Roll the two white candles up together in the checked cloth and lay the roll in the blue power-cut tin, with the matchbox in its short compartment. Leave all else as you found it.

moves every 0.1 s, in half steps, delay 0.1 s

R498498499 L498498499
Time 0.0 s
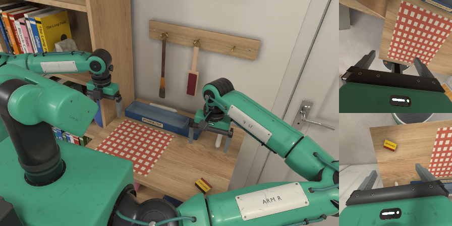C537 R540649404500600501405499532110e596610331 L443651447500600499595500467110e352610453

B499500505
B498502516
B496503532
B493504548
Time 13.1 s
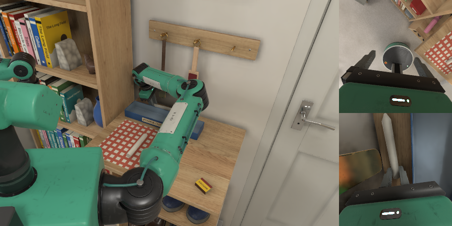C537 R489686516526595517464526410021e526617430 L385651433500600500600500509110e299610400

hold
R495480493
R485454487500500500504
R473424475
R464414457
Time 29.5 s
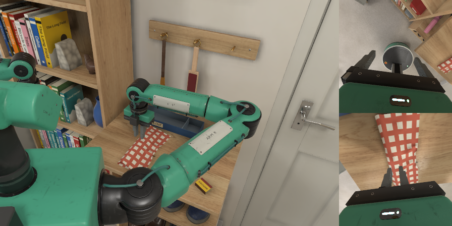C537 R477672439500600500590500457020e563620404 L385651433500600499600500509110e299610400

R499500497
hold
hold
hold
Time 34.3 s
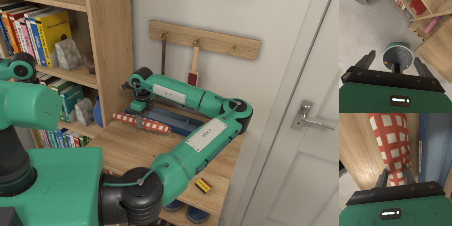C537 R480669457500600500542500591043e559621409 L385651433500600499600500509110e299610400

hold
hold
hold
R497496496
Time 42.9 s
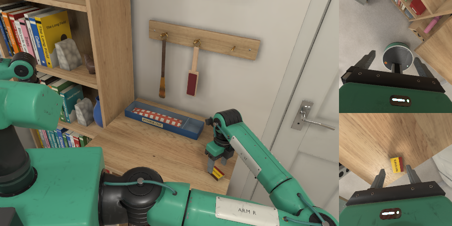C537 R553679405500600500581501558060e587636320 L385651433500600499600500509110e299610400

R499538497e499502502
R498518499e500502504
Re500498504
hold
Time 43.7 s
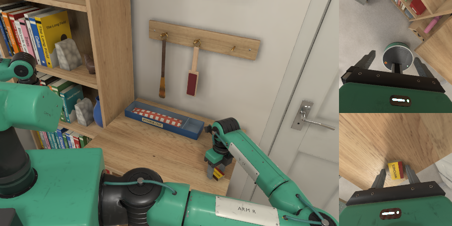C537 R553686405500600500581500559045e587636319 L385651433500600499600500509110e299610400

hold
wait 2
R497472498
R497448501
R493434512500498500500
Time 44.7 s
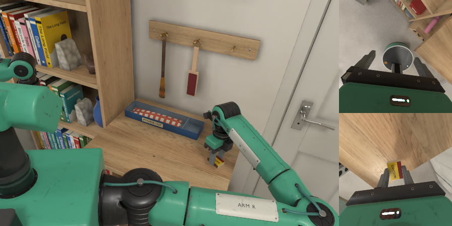C537 R551673412500600500577500563036e588634329 L385651432500600500600500509110e299610400

R461496623500470500500
R460496624501468498500
R461498623503470499500e473482629 Le502500501
R462498625502470501500
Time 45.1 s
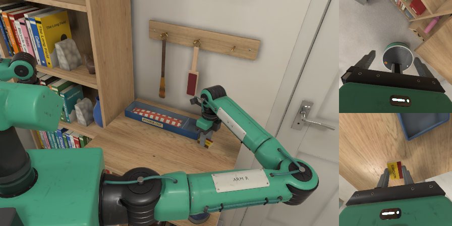C537 R544673437500600499563501578036e587632357 L385651433500600499600500509110e299610400

R465494620503472499500
R468498599501476498500
R477496574501482498500
R487496539502490501500
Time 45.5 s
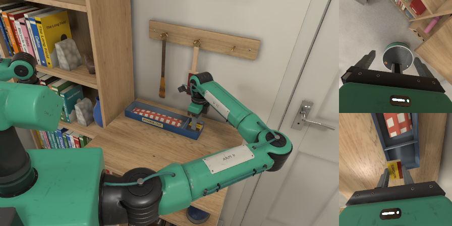C537 R537673462500600499546501589036e579628381 L385651433500600499600500509110e299610400

R496498511502496501500
hold
hold
R501518498
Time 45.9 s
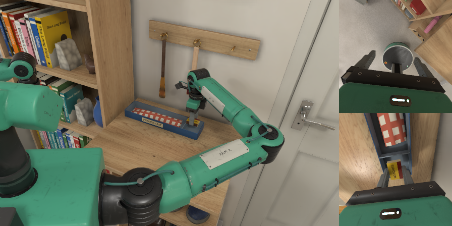C537 R535672468500600500542500591036e577628385 L385651432500600500600500509110e299610400

R501538498
R501548498
R499542497
R497534496
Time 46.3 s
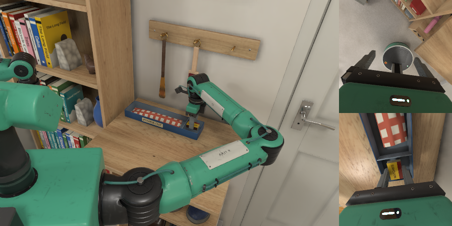C537 R536679468500600500542500591036e577630385 L385651433500600499600500509110e299610400

R497522496
R499510497
hold
hold
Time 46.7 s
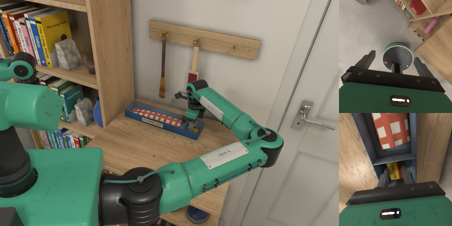C537 R536685468500600500542500591036e577631385 L385651433500600499600500509110e299610400

R498498499501500498515
hold
R497496498500500500500
R497496496
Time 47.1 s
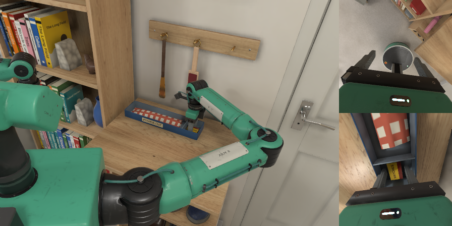C537 R536685468500600500542500591051e577631385 L385651433500600499600500509110e299610400

R499492497
R499472497
R498446499
R496420495
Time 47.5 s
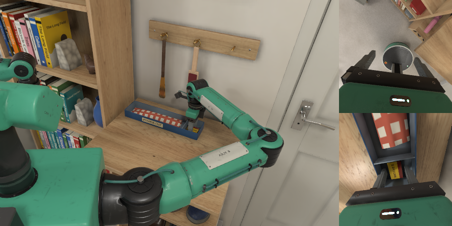C537 R536683468500600500542500591051e577631385 L385651433500600499600500509110e299610400

R493404487e496470503
R482410462
R469428437
R461448414
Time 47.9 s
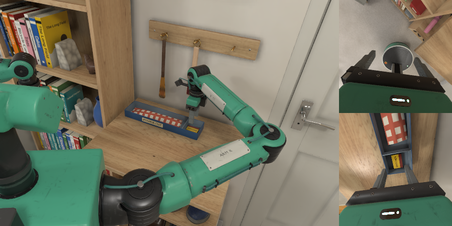C537 R534666464500600500542500591051e578626384 L385651433500600499600500509110e299611400

R457464405
R462474417
R469480437
R483490465
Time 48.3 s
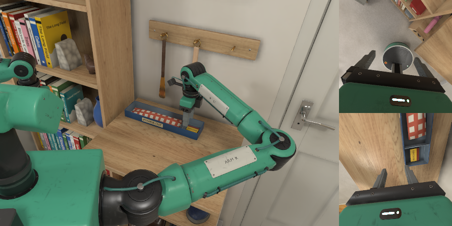C537 R526657447500600501542499591051e581626376 L385651432500600500600500509110e299611400

hold
hold
hold
R497498496
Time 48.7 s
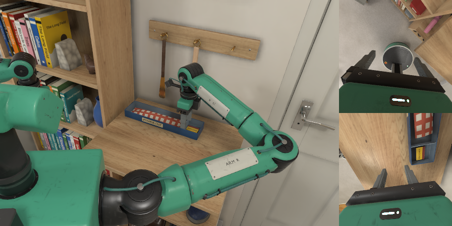C537 R524656443500600500542500591051e582626375 L385651433500600499600500509110e299611400

hold
hold
hold
hold
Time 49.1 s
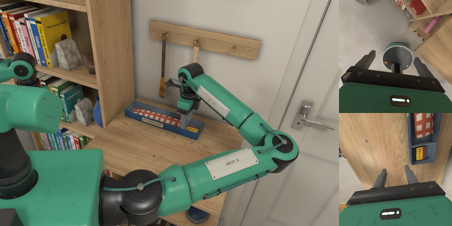C537 R524656443500600500542500591051e582626375 L385651433500600499600500509110e299611400

hold
hold
hold
hold
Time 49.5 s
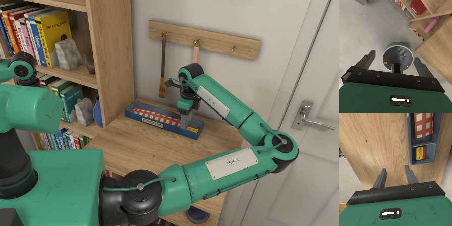C537 R524656443500600500542500591051e582626375 L385651433500600499600500509110e299611400

hold
hold
hold
hold
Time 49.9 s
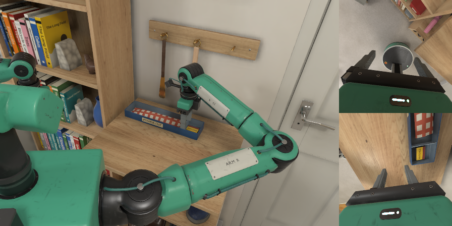C537 R524656443500600500542500591051e582626375 L385651433500600499600500509110e299611400

done
